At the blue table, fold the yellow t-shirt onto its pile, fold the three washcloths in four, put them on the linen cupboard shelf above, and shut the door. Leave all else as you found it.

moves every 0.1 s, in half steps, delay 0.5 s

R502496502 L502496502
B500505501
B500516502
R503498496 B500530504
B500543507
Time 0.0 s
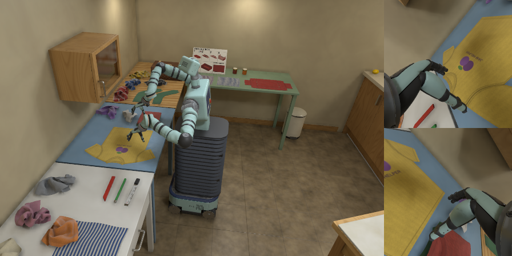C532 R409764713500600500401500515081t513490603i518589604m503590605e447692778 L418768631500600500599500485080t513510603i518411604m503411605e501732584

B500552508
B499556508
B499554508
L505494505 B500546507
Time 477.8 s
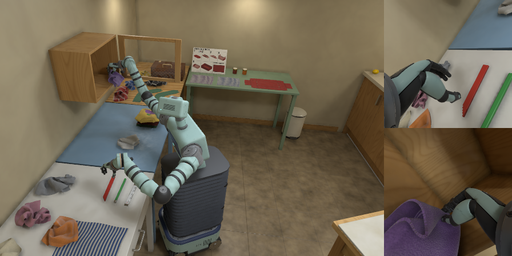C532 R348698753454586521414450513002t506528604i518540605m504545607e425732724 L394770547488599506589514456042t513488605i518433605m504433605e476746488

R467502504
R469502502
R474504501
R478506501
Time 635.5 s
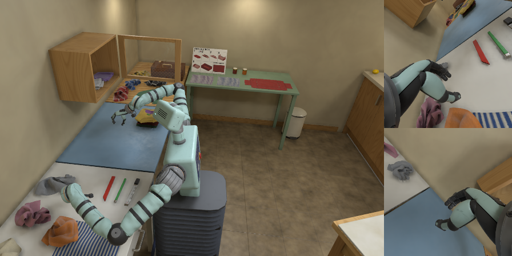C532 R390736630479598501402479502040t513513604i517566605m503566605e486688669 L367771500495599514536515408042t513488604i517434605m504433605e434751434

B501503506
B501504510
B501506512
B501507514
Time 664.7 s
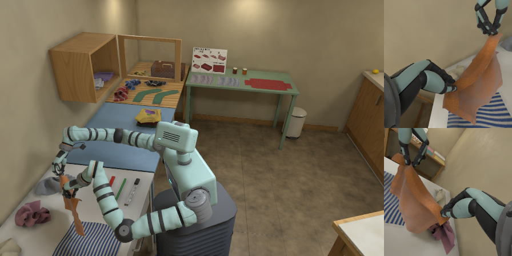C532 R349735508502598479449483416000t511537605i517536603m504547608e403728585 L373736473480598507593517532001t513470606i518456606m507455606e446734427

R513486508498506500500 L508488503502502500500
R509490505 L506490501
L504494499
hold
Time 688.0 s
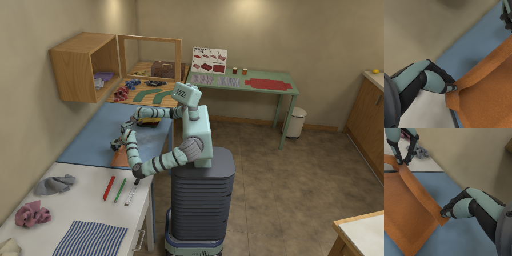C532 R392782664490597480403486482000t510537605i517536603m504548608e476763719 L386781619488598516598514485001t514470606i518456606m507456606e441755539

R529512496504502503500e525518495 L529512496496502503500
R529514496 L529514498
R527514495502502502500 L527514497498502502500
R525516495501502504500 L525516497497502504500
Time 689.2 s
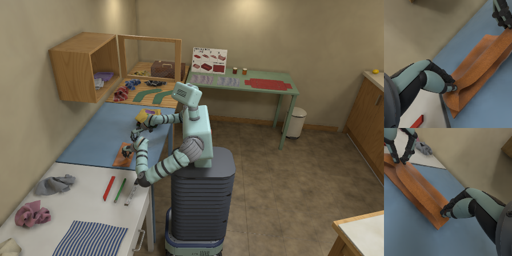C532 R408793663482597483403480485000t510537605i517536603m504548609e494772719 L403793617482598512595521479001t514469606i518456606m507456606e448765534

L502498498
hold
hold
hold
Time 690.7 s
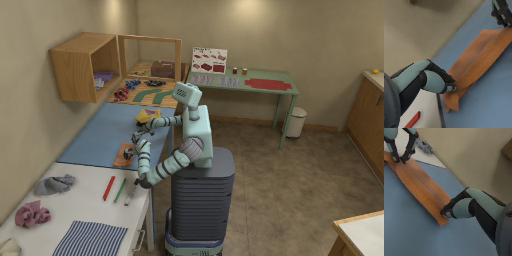C532 R409798662478596485404476484000t510537605i517536603m504548609e499775718 L404797617478597511595524479001t514469606i518456606m507456606e450768534

R496502499 L498502498499500504500e496494499
hold
L500500498
hold
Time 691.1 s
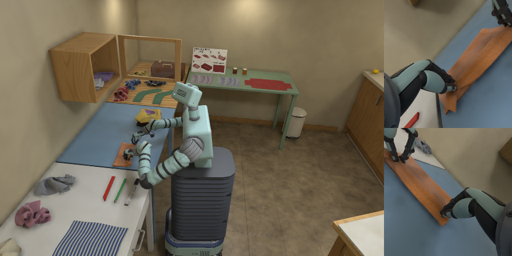C532 R408799663474595486405472484000t510537605i517536603m504548609e500777716 L403799617473596510593529479001t514469606i518455606m507455606e451769534

hold
hold
hold
hold
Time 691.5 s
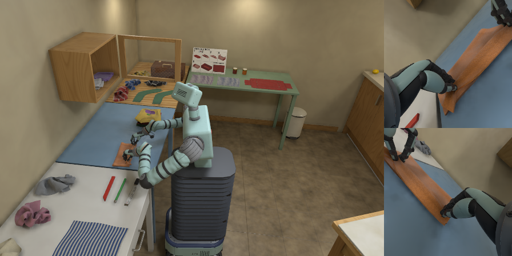C532 R407800663471595486406469484000t510537605i517536603m504548609e501778715 L402800617470595510593532479001t514469606i518455606m507455606e450768534

R500498500
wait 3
R500496498t505525488i498490494m500485492 L500498500t502472487i498518492m497509495
R498494500t504507496i500504500m499498496 L500496500t500488494i499503497m497499497
R498492500t503486500i501523504m501512498 L500494498t499508498i500487499m498486499
R500492498t504481501i501524503m502515498 L500492498t499516499i500482499m499482499
R500492498t504473500i500521501m502514497 L500492498t499519500i500481499m499483500
R500492498t501485499i499513499m501507498 Lt500512500i500490500m499492500
Rt500493499i499509499 L502494498t500504500i500497500
R502494498t499499500i499507499 Li500501500
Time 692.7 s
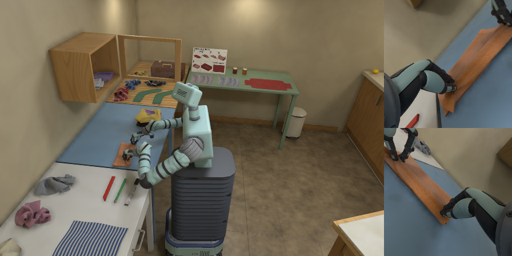C532 R406800663471595486406469484000t509538604i518536603m501549608e500778715 L402800617470595510593531479002t513469605i517455606m505455606e450768534

Ri500505500m500498501
Li500501500
Rm500497500
Ri500501500m500497499
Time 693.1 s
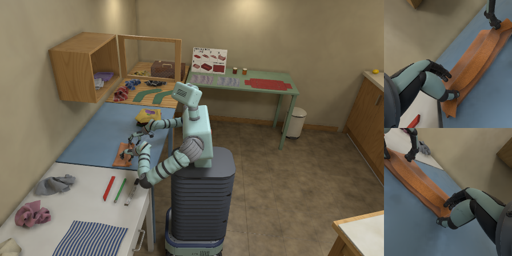C532 R406799663471595486406469484034t513516604i518561605m503565605e500777715 L401799617470595510593531479037t513485604i518435605m503436605e450768534

hold
Ri500499501
hold
Ri500498501
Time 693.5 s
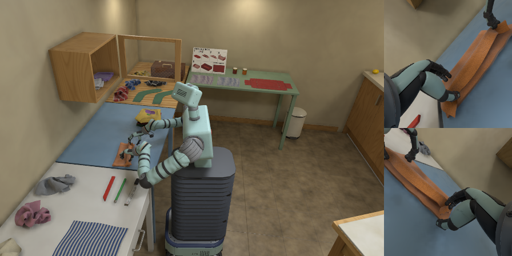C532 R406799663471595486406469484039t512515604i518566605m503565606e500777716 L401799617470595510593531479037t513485604i518436605m503436605e450768534

hold
hold
Ri500498499
Rm500501500
hold
L502498500
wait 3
R504496499 L504496499
R508496499 L508496497
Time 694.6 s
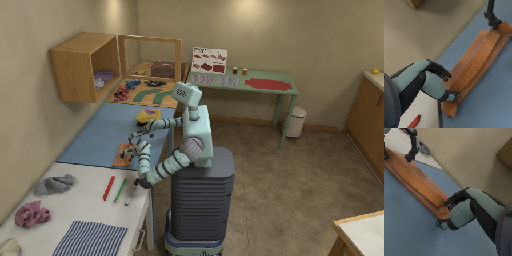C532 R406799663471595486406469484036t512515604i518563605m503563605e500777716 L401799617470595510593531479036t513485604i518437605m503436605e450768534

R512496500 L513496496
R516494498 L515494496
R516494498 L515492496
R512496500 L515490496
R510498499 L512488498
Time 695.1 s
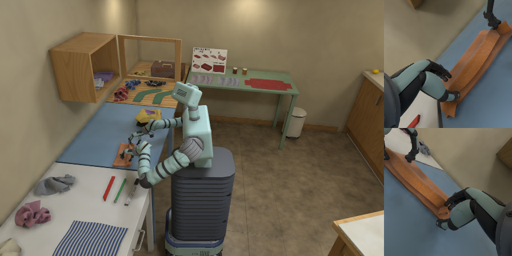C532 R406799663471595486406469484036t512515604i518563605m503563605e500777716 L402799617470595510593531479036t513485604i518437605m503436605e450768534

R510498497 L510486497
R510496497 L509482495
R508496499 L507480495
L504484497e494494497
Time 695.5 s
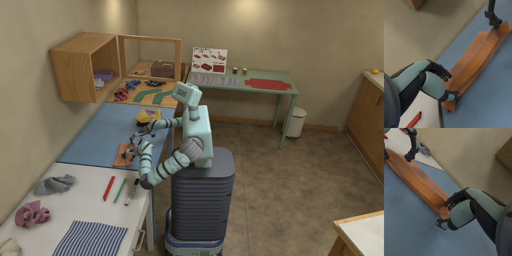C532 R409798663471595486406469484036t512515604i518563605m503563605e502777716 L405798617470595510593531479036t513485604i518437605m503436605e451769534

R504498499 L504488499e494494499
L502492498
R502496498
hold
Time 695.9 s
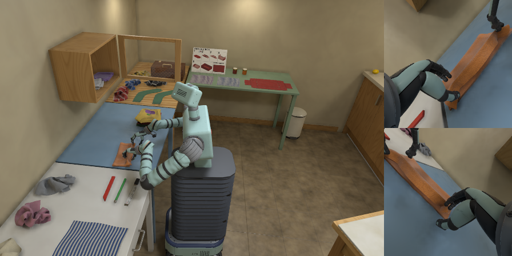C532 R411798663471595486406469484036t512515604i518563605m503563605e504777716 L406795616470595510593531479036t513485604i518437605m503436605e452770533

hold
Ri500494500m500507500
Rm500514501
Rm500514501
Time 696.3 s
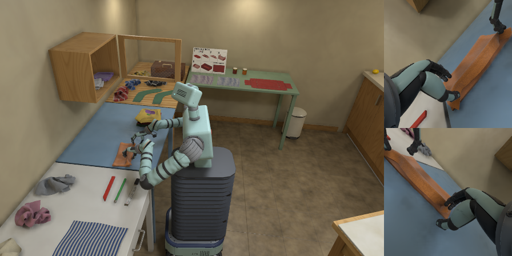C532 R411799663471595486406469484036t512515604i518563605m503563605e504777717 L407793616470595510593531479036t513485604i518437605m503436605e451769533

Rm500514500
Rm500514499
Rm500512499
Rm500509499
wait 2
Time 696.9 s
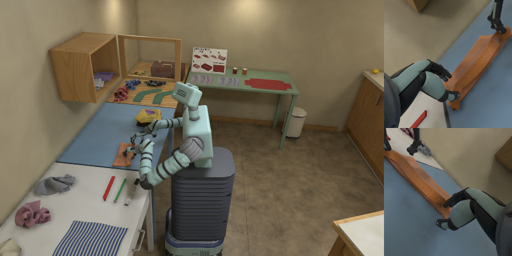C532 R411799663471595486406469484039t512515604i518558605m503575606e504777717 L407793616470595510593531479036t513485604i518437605m503436605e451769533

R502494498t500502500i500503500m500495500
R500488498502502498500t500503500m500489500
R500482498503502496500m500487500
R499476496503502496500m500487500
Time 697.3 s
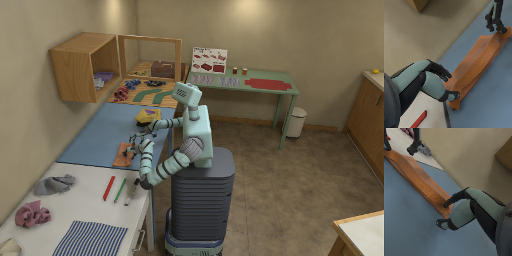C532 R411799663471595486406469484046t512515604i518557605m503590605e504777717 L407793616470595510593531479036t513485604i518437605m503436605e451769533

R497478494503504494500m500487500
R495482493503504490500m500487500
R493486493505504491500m500488500
R491488491505504491500m500501500
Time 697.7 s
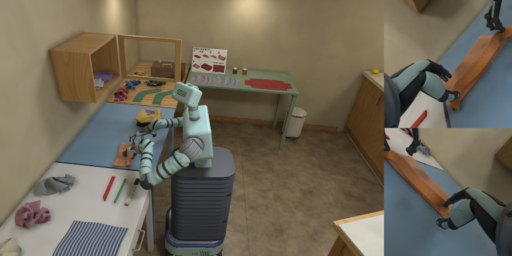C532 R411797663472595487406470485043t512517604i518560605m503584605e504777717 L407793616470595510593531479036t513485604i518437605m503436605e451769533

R491490489505504491500t501506499i500496499m500502500
R489492489505504493500t500500501i500501500m500496500
R487492488505504493500t500499501m500495501
R487494490505504491500i500502501m500496501
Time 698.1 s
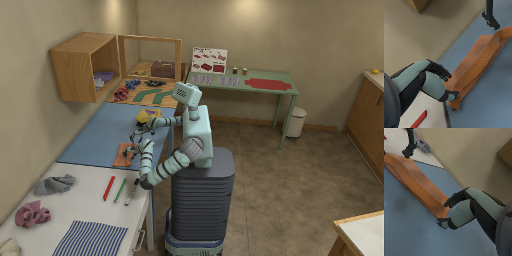C532 R410794662477597490404476487034t512518604i518560605m503568605e498776716 L407793616470595510593531479036t513485604i518437605m503436605e451769533

R485496492503506490500t500499500m500497500
R485498490503506492500
R485502492503504492500
R487504492503504490500
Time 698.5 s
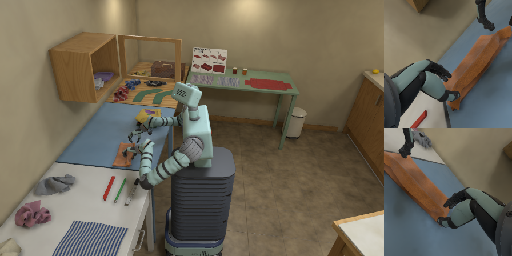C532 R408793661483598495402483489030t513520604i518559605m503565605e491776714 L407793616470595510593531479036t513485604i518437605m503436605e451769533

R493508495
R498514498503502496500
R500516498
R502516498
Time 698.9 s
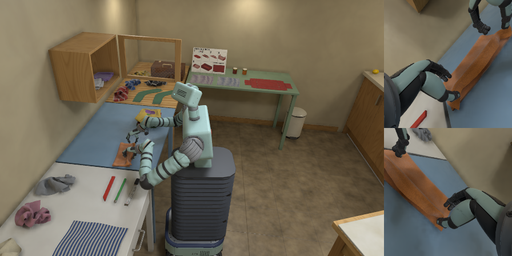C532 R404793659490599498401490492030t512518605i518560605m503561605e483777711 L407793616470595510593531479036t513485604i518437605m503436605e451769533

R502514498
R502508498
hold
hold
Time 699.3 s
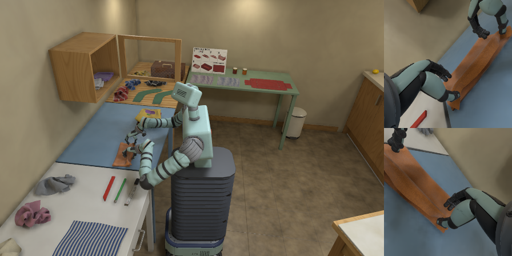C532 R402796658495600500400495494030t512518605i518560605m503561605e480777708 L407793616470595510593531479036t513485604i518437605m503436605e451769533

hold
L501496496500498498500
L497496496501496494500
L495498495501496492500
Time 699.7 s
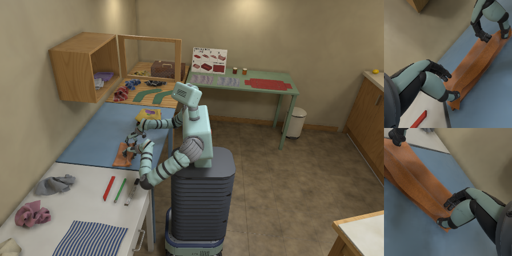C532 R402799658495600500400495494030t512518605i518560605m503561605e481778708 L407793616470595510593531479036t513485604i518437605m503436605e451769533

L493500495501494490500
L493500495500494488500
L493502493500494488500
L493504493500492488500
L495508495500492488500
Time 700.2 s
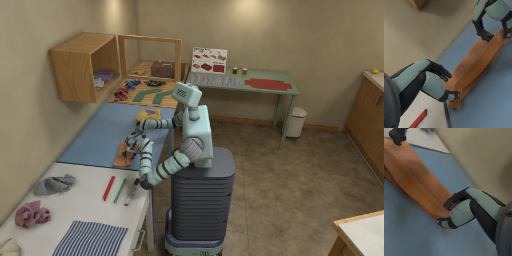C532 R402799658495600500400495494030t512518605i518560605m503561605e481778708 L406793616473596509594529481036t513485604i518437605m503436605e451769533

L497512496500492488500
L497516496500492488500
L497514496499494492500
L498510498499496494500
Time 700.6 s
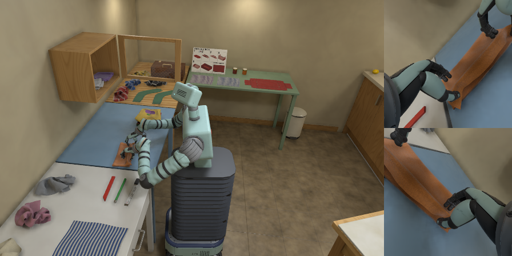C532 R402799658495600500400495494030t512518605i518560605m503561605e481778708 L404794615481598508597520485036t513485604i518437605m503436605e451769535

L500504498
hold
hold
Rt500506500i500495500m500495500 Lt500495500i500504500m500505500
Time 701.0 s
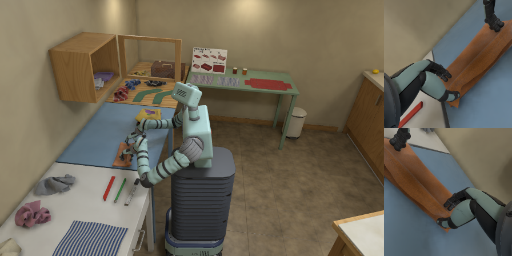C532 R402799658495600500400495494030t512518605i518560605m503561605e481778708 L403798614490599507599511491036t513485604i518437605m503436605e451770537

hold
Rt500506500i500494500m500495500 Lt500495500i500504500m500505500
Rt500505500i500494500m500495500 Lt500496500i500504500m500505500
Rt500504500i500494500m500495500 Lt500496500i500504500m500505500
Rt500505500i500494500m500495500 Lt500496500i500504500m500505500
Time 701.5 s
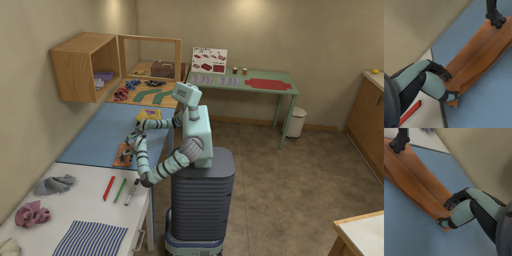C532 R402799658495600500400495494030t512518605i518560605m503561605e481778708 L403799614492599506599508492036t513485604i518437605m503436605e451770538

Rt500505500i500494500m500495500 Lt500495500i500504500m500505500
Rt500505500i500494500m500495500 Li500504500m500505500
Rt500506500i500493500m500495500 Lt500495500i500504500m500505500
Rt500506500i500493499m500495500 Lt500495500i500504500m500505500
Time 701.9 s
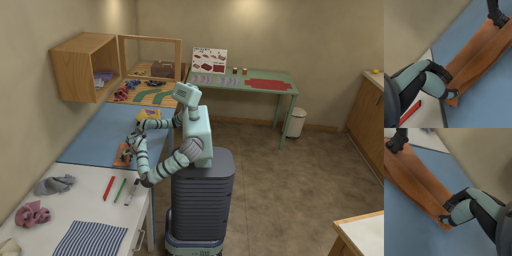C532 R402799658495600500400495494016t513525605i518553606m503554605e481778708 L403799614492599506599509492024t513480605i518442605m503443605e451770538

Rt500508499i500492498m500494500 Lt500495500i500505500m500505500
Rt500505499m500494500 Lt500495500i500505500m500505500
Rt500504498i499496499m500493499 Lt499495500i500505500m500506500
Rt500511497i498494498m501497498 Lt499494500i500506500m500506500
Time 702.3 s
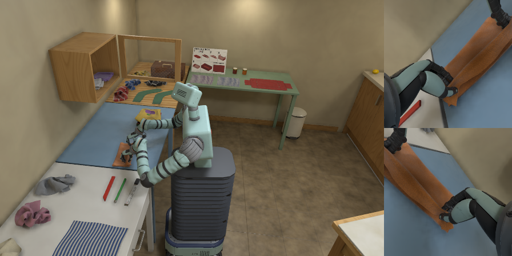C532 R402799658495600500400495494005t513530605i518547606m503548605e481778708 L403799614492599506599509492014t513475605i517447605m503449605e451770538

Rt501516495i498491496m501497497 Lt499493500i500506500m501508499
Rt502521494i498488496m501496497 Lt499497498i500508498
Rt502520493 Lt499493498i500506498m501505497
Ri499487495 Lt500485496i499507497m500507496
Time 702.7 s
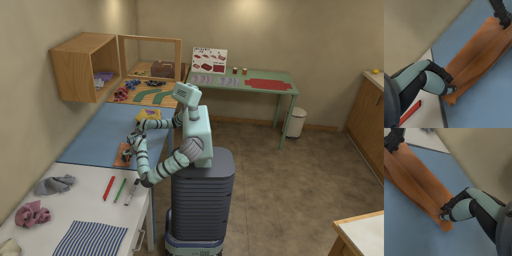C532 R402799658495600500400495494002t513529606i519544606m503543607e481778708 L403799614492599506599509492005t513470605i518452606m503454606e451770538

Lt500479494i499508497m500507496
Lt501477493i499510496m501508496
Li499510496m501508496
hold
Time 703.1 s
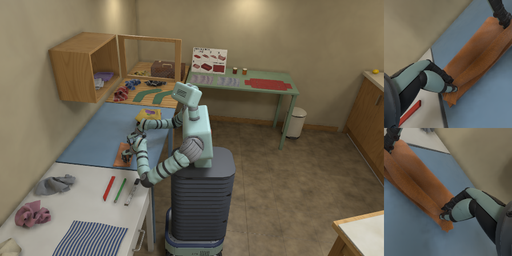C532 R402799658495600500400495494001t512531606i517545606m503544606e481778708 L403799614492599506599509492003t513472606i518457606m504457608e451770538

hold
hold
hold
hold
hold
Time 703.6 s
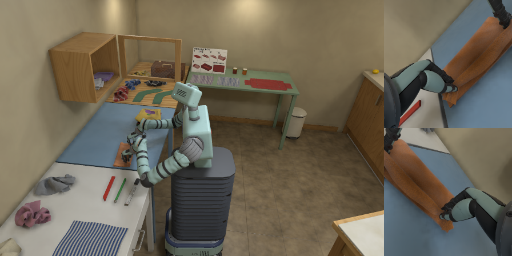C532 R402799658495600500400495494001t512531606i518545606m503544606e481778708 L403799614492599506599509492001t514471606i518457606m503457607e451770538

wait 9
R500494500 L500494498
R498490500498500500500 L498488498
R494482499496500501500 L496482497502500498500e490488497
R490476501494500501500 L492476497
R488472500494500501500 L488470496502500498500
R484470500494498501500 L486470496504498499500
R482472502496498501500 L482472498
R480474501496500501500 L480474497
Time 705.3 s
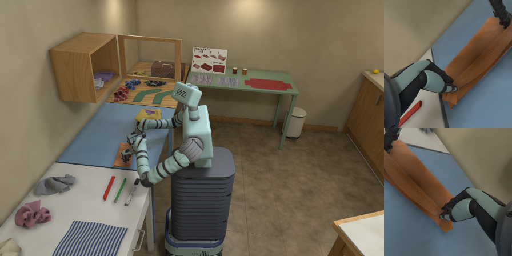C532 R402798659495600499400495494001t512531606i518545606m503544606e480778708 L402798614492599506599509492001t513471606i517457606m503458607e451770538

R478476499 L480476497
R476476499 L478476497
R474478499 L476476497
R474478499 L474480497
